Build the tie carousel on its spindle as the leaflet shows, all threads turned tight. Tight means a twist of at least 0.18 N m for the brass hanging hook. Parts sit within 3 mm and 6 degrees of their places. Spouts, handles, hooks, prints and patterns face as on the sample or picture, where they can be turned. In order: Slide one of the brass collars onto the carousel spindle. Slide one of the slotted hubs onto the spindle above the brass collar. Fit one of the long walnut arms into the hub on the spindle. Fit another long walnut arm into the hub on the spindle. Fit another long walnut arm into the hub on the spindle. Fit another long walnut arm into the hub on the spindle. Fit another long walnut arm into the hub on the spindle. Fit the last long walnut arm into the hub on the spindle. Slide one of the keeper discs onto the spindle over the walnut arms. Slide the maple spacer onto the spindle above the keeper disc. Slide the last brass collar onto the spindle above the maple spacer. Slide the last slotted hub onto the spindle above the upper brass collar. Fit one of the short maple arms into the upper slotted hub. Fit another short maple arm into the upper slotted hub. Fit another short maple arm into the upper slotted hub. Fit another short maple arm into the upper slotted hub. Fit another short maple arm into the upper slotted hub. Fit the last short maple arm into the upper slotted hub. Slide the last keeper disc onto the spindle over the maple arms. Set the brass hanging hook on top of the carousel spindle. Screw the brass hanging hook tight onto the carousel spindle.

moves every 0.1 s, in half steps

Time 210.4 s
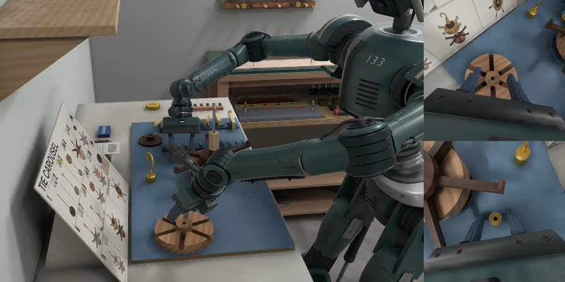C526 R477685588499588453400500502048e537615656 L482672499459581542574503567057e565599442

hold
R500498500499500503460
R500500500499500503460
R500500500500500500460
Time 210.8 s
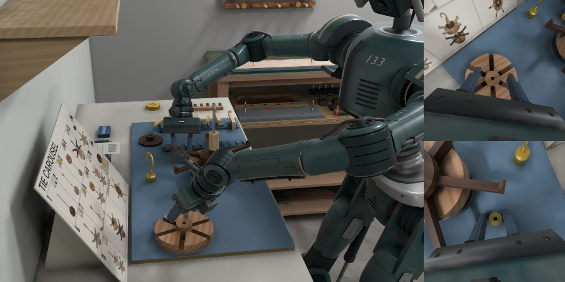C526 R477685588498588452400499502030e537615656 L482672499459581542574503567057e565599442

R500500500500500500465
hold
hold
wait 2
R500478500
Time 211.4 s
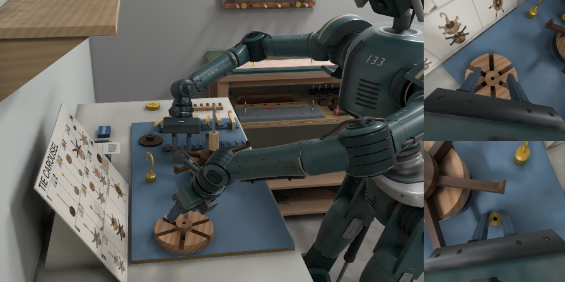C526 R477685588498588452400499502027e537615656 L482672499459581542574503567057e565599442

R502452499500502500500
R508424499500506500500
R521410497499508498500
R540404496499514498500
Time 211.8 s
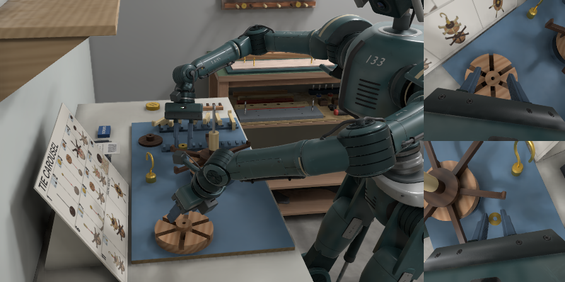C526 R478673588496588452400498505027e539610660 L482672499459581542574503567057e565599442

R554408494500520500500
R555410486500524500500e535462535
R551412477499524498500e522464521
R545412467499524498500
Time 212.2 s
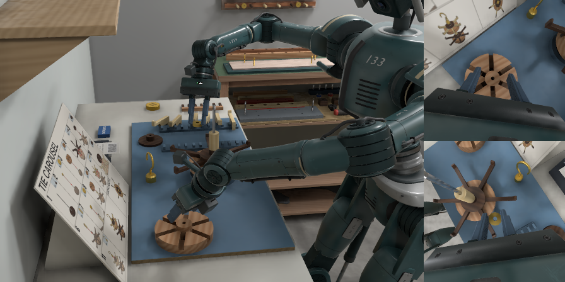C526 R490651585488588453402499522027e546602667 L482672499459581542574503567057e565599442

R541412460499524498500
R535414456499524498500
R531416451500524500500
R524432456500518500500
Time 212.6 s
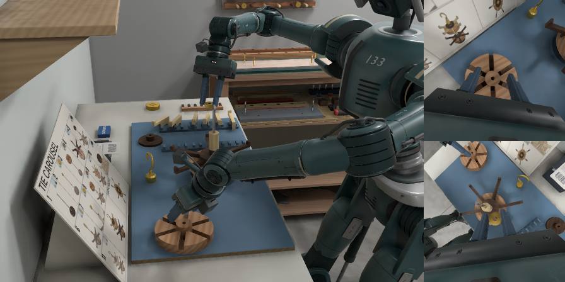C526 R498632576481588456408499539027e544597666 L482672499459581542574503567057e565599442

R519452468500514500500
R509474485
R502490495
hold
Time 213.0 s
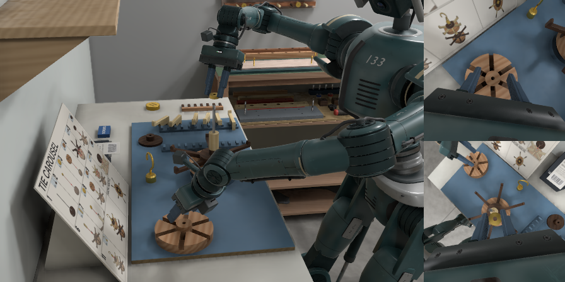C526 R501626572478588457410499544027e542594663 L482672499459581542574503567057e565599442

hold
hold
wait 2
R500502485505500498500
R500506470511500495500
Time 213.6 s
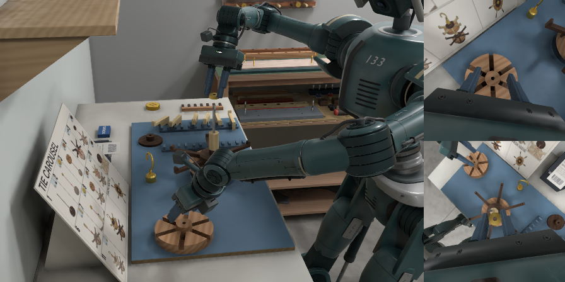C526 R501626572478588457410499544027e541594662 L482672499459581542574503567057e565599442

R499510468513500494500
R499512478509500496500
R500508489
R499504498
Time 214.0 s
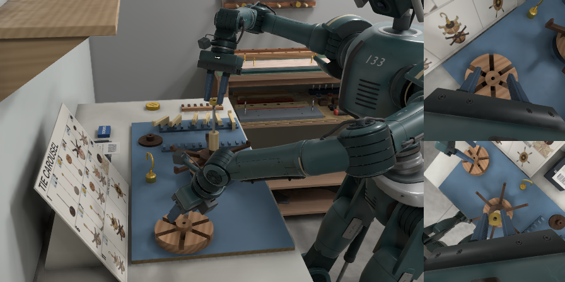C526 R500628566481591464410499544027e535592656 L482672499459581542574503567057e565599442

hold
hold
hold
R500502500
R500504500
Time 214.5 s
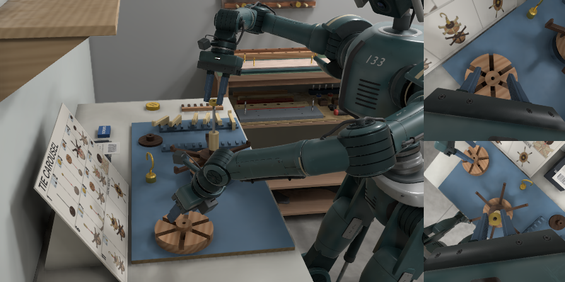C526 R500628566481591464410499544027e535593656 L482672499459581542574503567057e565599442

R500508500
R500510500
R500512500e503494501
R499512498e500498500
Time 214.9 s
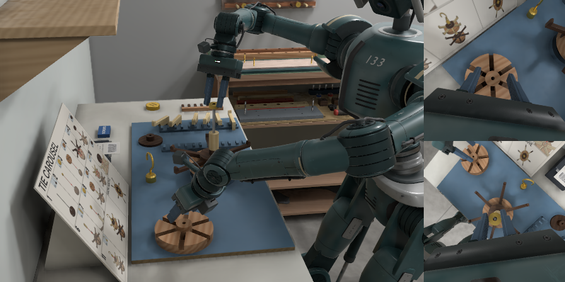C526 R500631566481591464410499544027e535593656 L482672499459581542574503567057e565599442

R499510498e500500500
R500510500e500502500
R500510500e501506502
R500510500
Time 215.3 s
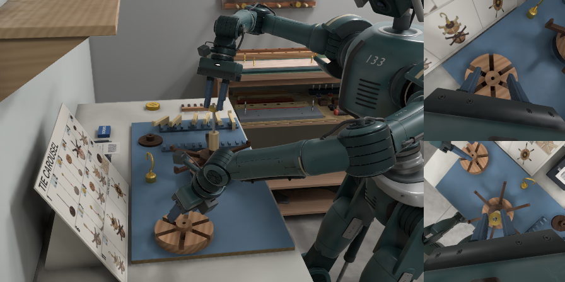C526 R500633566481591464410499544027e535593656 L482672499459581542574503567057e565599442

R500510500496500502500
R500508500495500502500
hold
R500502500498500501500
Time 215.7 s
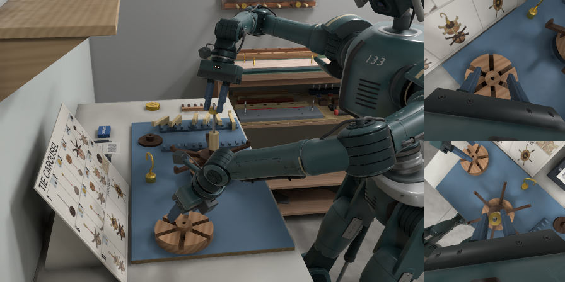C526 R500634566480590462410499544027e536594657 L482672499459581542574503567057e565599442

hold
hold
R500510500496500502500
R503522501493500503500
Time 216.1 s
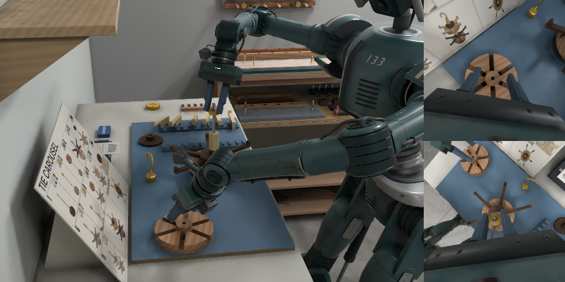C526 R500636566479589460410499544027e537595658 L482672499459581542574503567057e565599442

R503536501493500503500
R502546499
R502552499
R502550499
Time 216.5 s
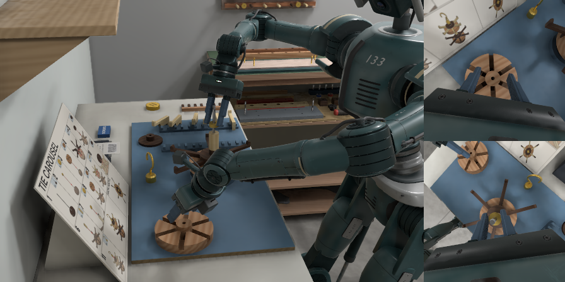C526 R500646566478588458410499544027e538599660 L482672499459581542574503567057e565599442

R503538501
R503524501500500500515
R500510500
R500502500
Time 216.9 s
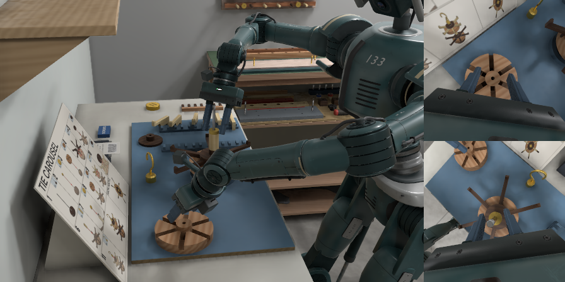C526 R500650566478588458410499544042e538601660 L482672499459581542574503567057e565599442

hold
hold
hold
L500514500502502499500
L500528500502504499500
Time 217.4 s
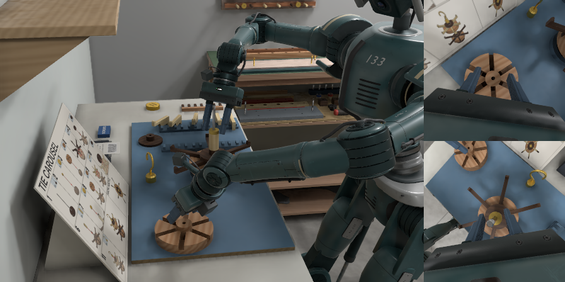C526 R501650566478588458410499544042e538601660 L482674499460581543575502566057e565600442

L500536500
L500532500
L500520500
hold
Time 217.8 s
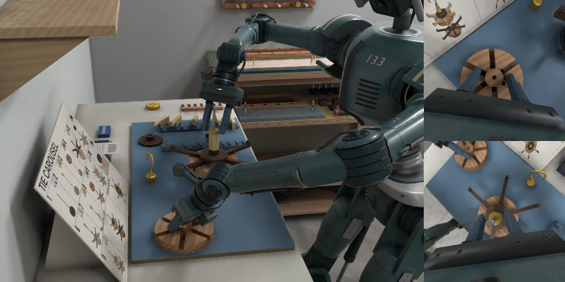C526 R501650566478588458410499544042e538601660 L482679499461581543575502566057e564605443

L500500500
L500498500500500500460
L500498500500500500460
L500500500500500500460
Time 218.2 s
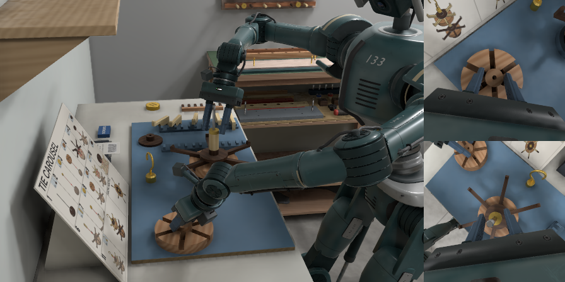C526 R501650566478588458410499544042e538601660 L482679499461581543575502566040e564605443

L500500500500500500460
L500500500500500500464
hold
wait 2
R502480505500500500480 L500480500
